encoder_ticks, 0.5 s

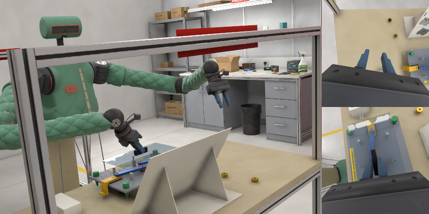R joints 62 56 -71 116 -91 59 -27, 702 -150 148, 10 59 -80, 98 -18 0, 13. L joints 64 50 -54 100 -113 75 14, 904 282 274, 48 -26 -84, -48 -88 0, 36. Torso joints 756. Base. Camera 1702 -1301 616, -59 78 -18, 80 59 -8
2749,2686,1246,3368,1018,2718,1740,13,2781,2612,1431,3183,767,2903,2205,36,756,0,0,2048

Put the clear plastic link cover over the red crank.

2733,2682,1240,3359,1006,2704,1730,0,2781,2612,1431,3183,767,2903,2205,36,756,0,0,2048
